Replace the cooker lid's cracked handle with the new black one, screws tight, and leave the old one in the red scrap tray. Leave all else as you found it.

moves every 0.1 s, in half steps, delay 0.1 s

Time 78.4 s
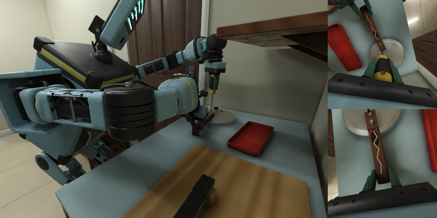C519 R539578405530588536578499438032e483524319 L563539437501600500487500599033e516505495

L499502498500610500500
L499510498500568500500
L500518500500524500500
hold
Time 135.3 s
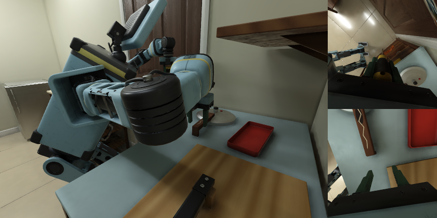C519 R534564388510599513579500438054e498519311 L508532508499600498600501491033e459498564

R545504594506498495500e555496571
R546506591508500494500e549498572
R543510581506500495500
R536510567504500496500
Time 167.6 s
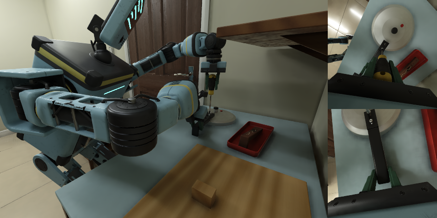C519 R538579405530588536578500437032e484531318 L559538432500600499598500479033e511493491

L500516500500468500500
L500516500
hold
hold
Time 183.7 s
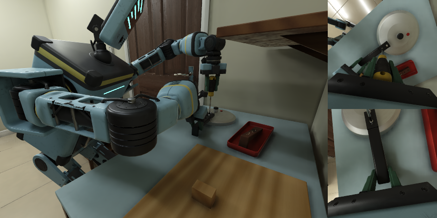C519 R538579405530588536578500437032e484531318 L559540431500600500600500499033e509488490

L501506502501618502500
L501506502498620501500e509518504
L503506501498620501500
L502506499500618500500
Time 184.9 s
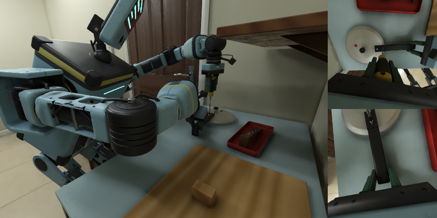C519 R538579405530588536578500437032e484531318 L559541432500600502412501452033e513498491

L501506497498620501500
L501506497498620501500e505512502
L501506497496620502500
L501506497496620502500e504512504
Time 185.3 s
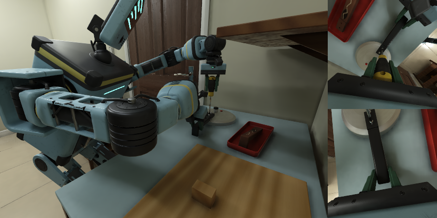C519 R538579405530588536578500437032e484531318 L559541432501600502404500528033e514500491

L501506497496620502500
L501506497498620501500
L501506497499620503500e502512504
L499504498497612504500
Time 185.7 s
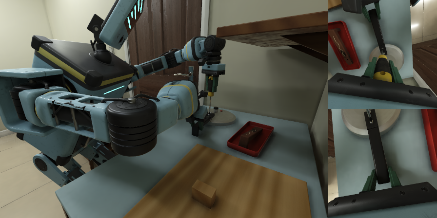C519 R538579405530588536578500437032e484531318 L559541432502600502471499596033e515503491

L499496498496570502500
L500488500498518501500
L500488500498456501500
L500494500500408500500e496486497
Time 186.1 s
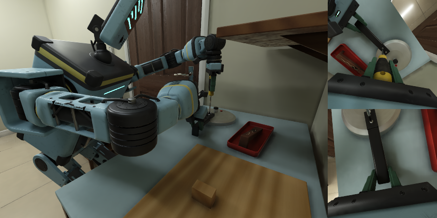C519 R538579405530588536578500437032e484531318 L559539431501600500505500600033e515503492

L500498500500388500500
L500498500499384498500
L500500500502382499500e495488498
L500500500502382499500
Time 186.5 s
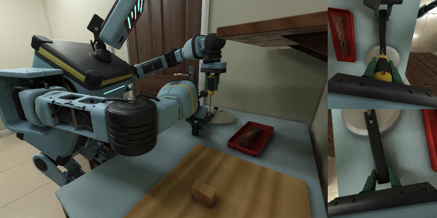C519 R538579405530588536578500437032e484531318 L559539431501600500430500571033e514502491

L500498500500382500500
L500500500499384498500e496486500
L500500500499384498500
L497498499500382500500
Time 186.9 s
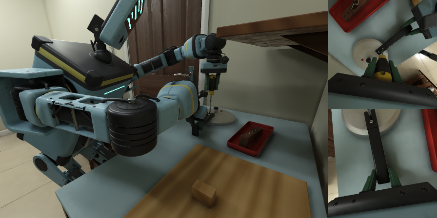C519 R538579405529588536578500437032e484531318 L559539431501600501400501491033e514499491

L498500501500382500500e496488497
L500500500500384500500
L500500500500384500500e495486498
L500500500500382500500
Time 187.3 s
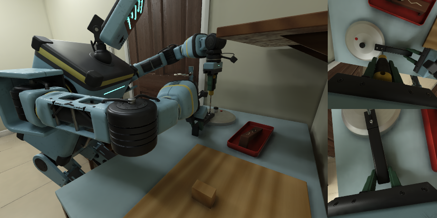C519 R538579405530588536578500437032e484531318 L559539431499600501444500417033e513497491

L500500500501382497500
L500500500501382497500e492484502
L500498500499382498500
L500498500500384500500e492482497
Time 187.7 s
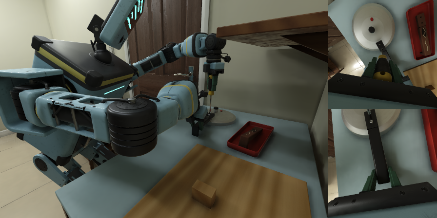C519 R538579405530588536578500437032e484531318 L559539431500600500530500404033e512494490

L500500500500384500500
L500498500499382498500
L500500500499382498500e490480498
L501500502500390500500
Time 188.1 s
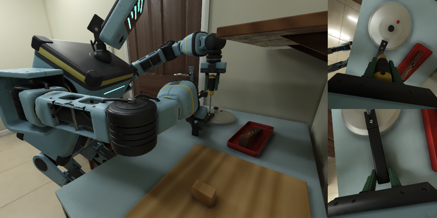C519 R538579405530588536578500437032e484531318 L559539431500600500593500462033e510491490

L500508500500432500500
L500516500500476500500
L500514500
hold
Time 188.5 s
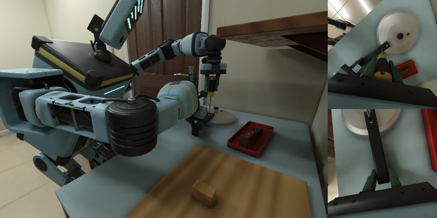C519 R538579405530588536578500437032e484531318 L559541431500600499600500503033e509489490

L500506500
hold
L500506500500508500500
L500506500500550500500
L500506500500594500500e507516505
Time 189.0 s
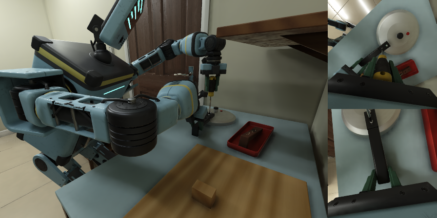C519 R538579405530588536578500437032e484531318 L559541431500600499600500501033e509489490

L501506502500614500500
L503506501500620500500e508516503
L503506501501620502500
L502506499500620500500e507516501
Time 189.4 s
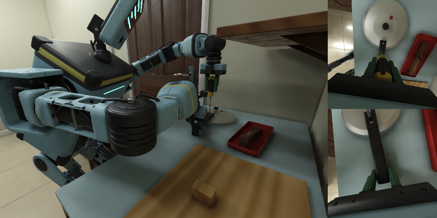C519 R538579405530588536578500437032e484531318 L559541431499600500564500423033e511492491

L503506501498620501500
L503506501498620501500e506516504
L502506499498618501500
L502506499500618500500
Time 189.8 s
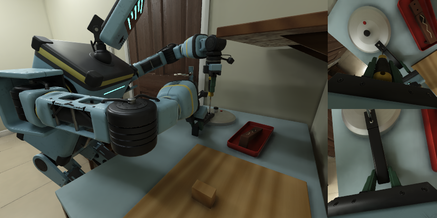C519 R538579405530588536578500437032e484531318 L559541432499600501481501402033e512495491

L502506499498620501500e504514504
L502506499498620501500
L502506499498620501500e504514504
L504506498498620501500
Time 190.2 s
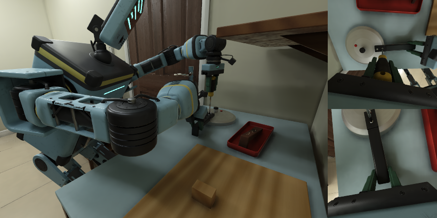C519 R538579405530588536578500437032e484531318 L559541432500600502412501452033e513498491

L501506497498620501500e503512505
L501506497498620501500
L501506497496620502500e504512504
L502504499496620502500
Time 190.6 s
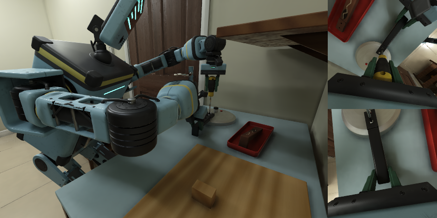C519 R538579405530588536578500437032e484532318 L559541432501600502407500538033e514500491

L501504497496620502500
L501504497498620501500e504512503
L501504497498620501500
L499504498498612501500e501508506
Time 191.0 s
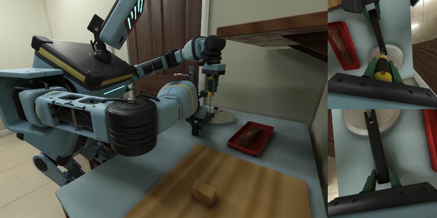C519 R538579405530588536578500437032e484531318 L559541431501600501471499596033e515503491

L499496498498570501500
L499488498498518501500
L501488497498456501500
L500494500500408500500
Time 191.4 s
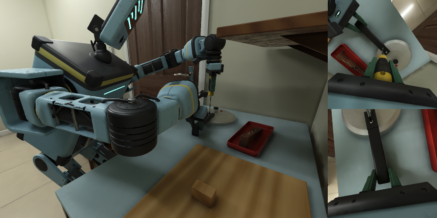C519 R538579405530588537578500437032e484531318 L559539431501600500506500600033e515503491

L501498502500388500500e496488500
L501498502499384498500
L500498500499382498500e496486500
L500500500500382500500
